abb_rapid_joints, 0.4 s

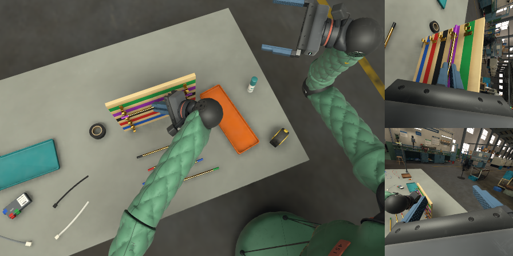R joints 51 40 9 134 -125 90 -2, 641 -378 490, 95 30 -12, 32 -87 38, 110. L joints 92 16 -85 103 -146 100 152, 843 -104 222, 83 17 -53, 55 -38 75, 7. Torso joints 527. Camera 532 127 1063, 19 -27 -94, -82 -57 -1
T_ROB_R: MoveAbsJ [50.7,40.4,8.9,134.0,-125.0,90.4,-2.3], vmax, fine, tool0;
T_ROB_R: g_MoveTo 110.0;
T_ROB_L: MoveAbsJ [91.5,16.2,-85.0,103.4,-146.4,100.3,152.0], vmax, fine, tool0;
T_ROB_L: g_MoveTo 7.3;
Set_torso [527.1];

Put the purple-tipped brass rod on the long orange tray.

T_ROB_L: MoveAbsJ [91.7,18.1,-84.1,107.4,-145.8,102.5,152.5], vmax, fine, tool0;
T_ROB_L: g_MoveTo 0.0;
